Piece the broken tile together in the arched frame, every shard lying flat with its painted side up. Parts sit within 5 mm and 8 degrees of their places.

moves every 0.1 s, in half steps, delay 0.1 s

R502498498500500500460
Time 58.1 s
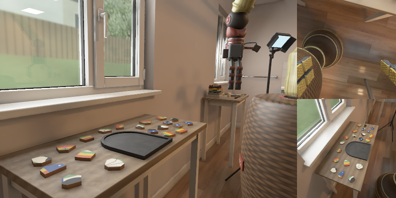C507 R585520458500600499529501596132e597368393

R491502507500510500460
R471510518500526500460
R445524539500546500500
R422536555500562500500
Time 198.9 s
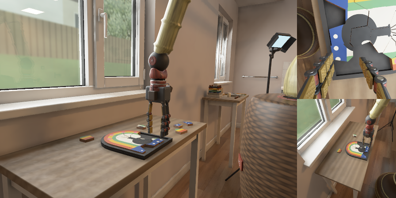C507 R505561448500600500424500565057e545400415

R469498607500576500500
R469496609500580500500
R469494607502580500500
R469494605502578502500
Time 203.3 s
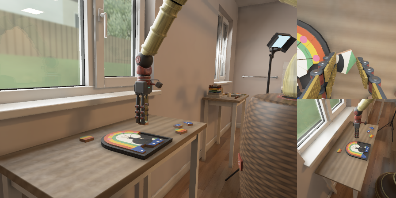C507 R492560481499600501541500591043e542411429

R516500384498484498500
R513508398498486500500
R511514419498488500500
R507514445498492500500
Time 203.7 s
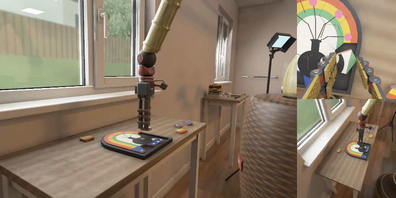C507 R495560458500600500531500595043e541404418

R505510465500494500500
R502504482
R503500492
hold
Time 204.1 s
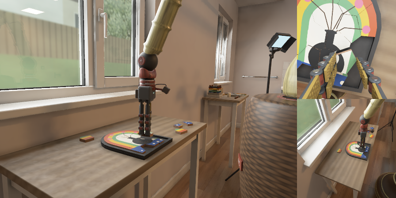C507 R496563450500600500527500596043e540404414

hold
hold
hold
R500504500500502500500
R500510500
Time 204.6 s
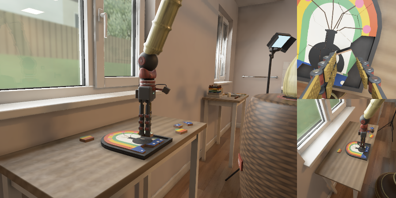C507 R496563450500600500527500596043e540404415

R500516498
R500516498
R500510496
R501502494
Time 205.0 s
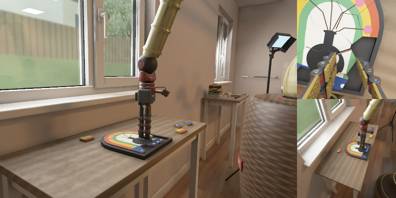C507 R495567450500600500528500596043e539407416

hold
R501498494
hold
hold
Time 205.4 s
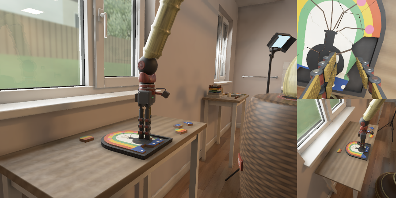C507 R495568449500600500528500596043e538407416

R502496498
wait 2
R502496498500500500510
R502496498500500500507
hold
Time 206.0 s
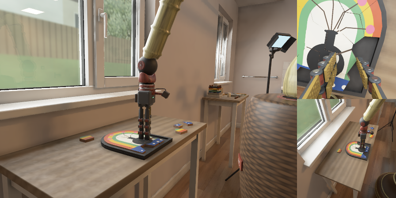C507 R495568449500600500528500596043e538407415

hold
hold
hold
hold
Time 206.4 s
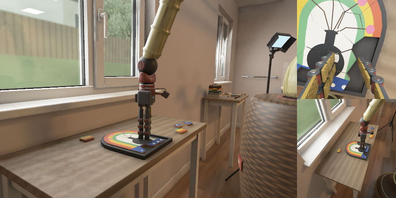C507 R495568449500600500528500596050e538407415

hold
R502484500500504500500
R506470503500508500526
R521460516500520502500
R543462530500534500500
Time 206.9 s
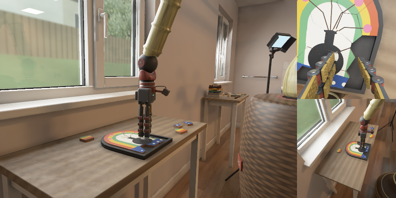C507 R496564450500600500531500595050e539405415

R569474552500556500500
R588488571500572500500
R601498580500582500500
R601498582500582500500
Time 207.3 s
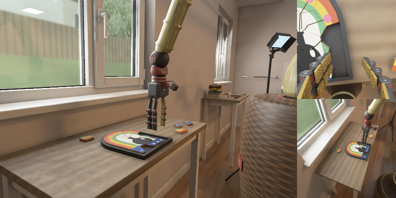C507 R513560463499600499572501569075e551401422

R599500580500584500500
R597504578500582498500
R586510567502576498500
R569514554502566498500
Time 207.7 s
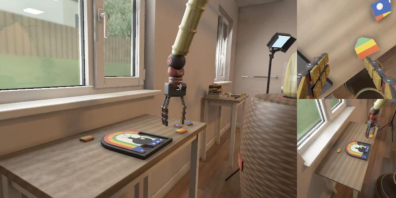C507 R530561478499600499597501526076e560402430

R547516536502548498500
R530512522502532498500
R515506509502516498500
hold
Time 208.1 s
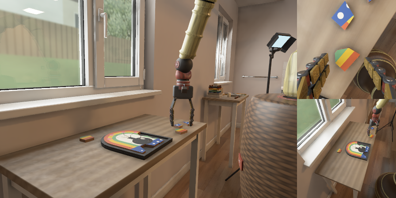C507 R539565485500600499600500494076e565405436

hold
hold
R502508498
R502518498
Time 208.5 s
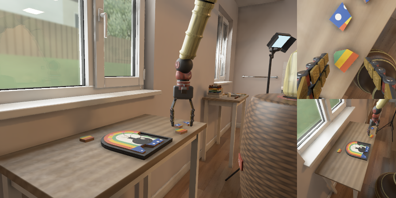C507 R539565485500600500600500494076e565406436

R502524498
R502518500
R502512496
R502504496500500502480
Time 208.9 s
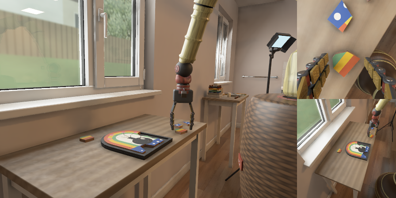C507 R539570486500600500600500494076e564409438

R502500498
R502500498
hold
hold
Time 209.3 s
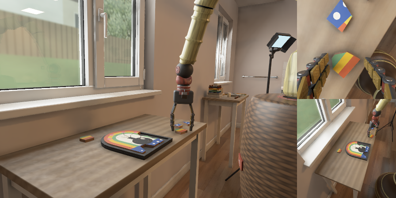C507 R539571485499600500600500494072e564409439

hold
hold
hold
hold
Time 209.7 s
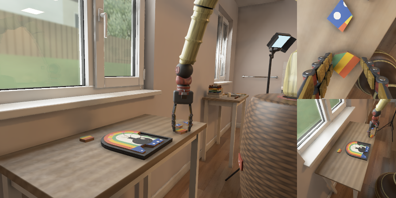C507 R539571485500600500600500494060e564409439

R502496498500500500495
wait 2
R500480496502496500500
R496464494502492500500
R483450489500478500500
R468452481498462500500
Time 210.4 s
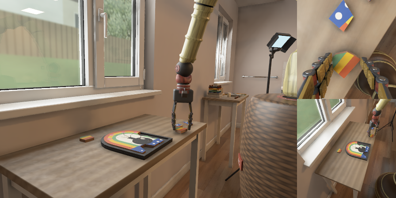C507 R538567485500600501600500498060e564405436

R443460471500440500500
R424474460500422500500
R414486455500412498500
R414492457500408500500
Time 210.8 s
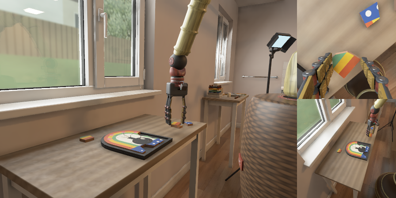C507 R526560479500600500591500542060e557403429

R414496457500408500500
R416496457498410502500
R416498455498410502500
R418498457500410502500
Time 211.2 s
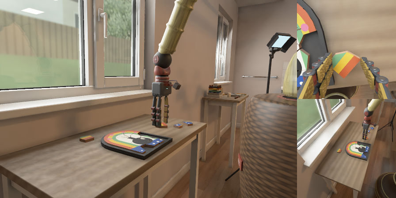C507 R510560472501600500555500584060e550404425

R427504462500416502500
R441512469500428500500
R460514477500448500500
R477510486500466502500
